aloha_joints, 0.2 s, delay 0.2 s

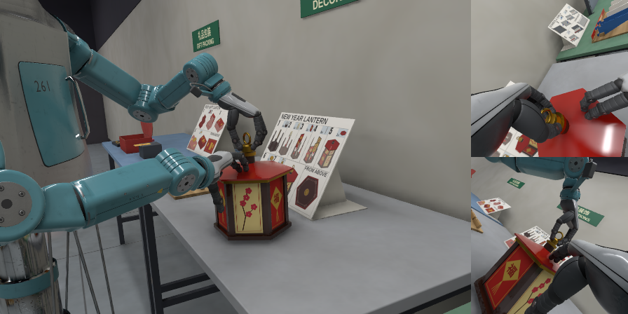R joints 20 11 -45 89 53 -21 -31, 455 85 148, 33 54 -78, 47 62 63, 96, tips 15 -12 123, 21 101 125, 4 106 126. L joints 43 36 -45 110 31 -83 42, 502 179 228, 0 0 -100, -99 12 0, 19, tips 17 -30 124, 21 -64 125, 4 -65 124. Torso joints 459. Base. Camera 451 -769 385, 2 98 -19, 100 -4 -7
[0.759, 0.627, -0.789, 1.913, 0.535, -1.451, 0.728, 0.20, 0.017, -0.030, 0.124, 0.021, -0.064, 0.125, 0.004, -0.065, 0.124, 0.356, 0.196, -0.792, 1.547, 0.927, -0.370, -0.536, 1.00, 0.015, -0.012, 0.123, 0.021, 0.101, 0.125, 0.004, 0.106, 0.126, 0.459, 0.000, 0.000, 0.000]

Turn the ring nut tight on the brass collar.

[0.874, 0.712, -0.806, 1.639, 1.259, -1.198, -0.358, 0.04, 0.016, -0.042, 0.120, 0.021, -0.058, 0.123, 0.004, -0.063, 0.123, 0.358, 0.191, -0.792, 1.535, 0.915, -0.386, -0.532, 0.90, 0.015, -0.012, 0.123, 0.021, 0.090, 0.127, 0.004, 0.106, 0.125, 0.459, 0.000, 0.000, 0.000]
